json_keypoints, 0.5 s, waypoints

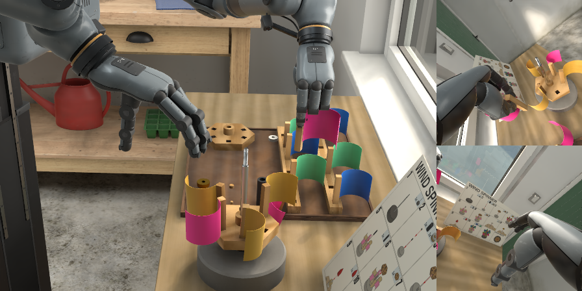R 466 -294 379, 22 1 -98, 97 6 22, 96, tips 17 -13 122, 29 106 123, 6 107 125, -18 107 121. L 585 61 281, 1 -5 -100, -37 93 -5, 0, tips 16 -34 123, 24 -56 124, 6 -45 63, -14 -43 56. Base. Camera 828 -1047 812, -31 83 -47, 93 36 2
{"right": {"points": [439.5, -295.5, 496.0, 409.2, -297.8, 366.2, 522.2, -290.8, 391.6], "thumb": [16.9, -12.8, 121.9], "index": [29.1, 106.0, 123.5], "middle": [5.6, 107.0, 124.6], "ring": [-18.0, 106.8, 121.1]}, "left": {"points": [584.3, 66.8, 401.0, 581.2, 70.2, 280.6, 588.6, 51.7, 281.6], "thumb": [15.7, -34.5, 123.1], "index": [24.3, -55.5, 124.3], "middle": [5.6, -45.5, 63.3], "ring": [-13.6, -42.9, 56.2]}, "base": [0.0, 0.0, 0.000]}

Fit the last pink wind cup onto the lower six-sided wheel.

{"right": {"points": [439.2, -295.8, 495.8, 408.9, -298.0, 366.0, 521.9, -290.9, 391.4], "thumb": [16.8, -12.7, 121.9], "index": [29.1, 105.9, 123.5]}, "left": {"points": [565.0, -38.6, 367.3, 562.9, -35.4, 247.0, 568.3, -54.6, 248.0], "thumb": [21.7, -52.5, 117.1], "index": [23.3, -39.4, 117.5], "middle": [5.6, -45.0, 63.7], "ring": [-13.4, -42.5, 56.5]}, "base": [-0.1, 0.0, 0.000]}
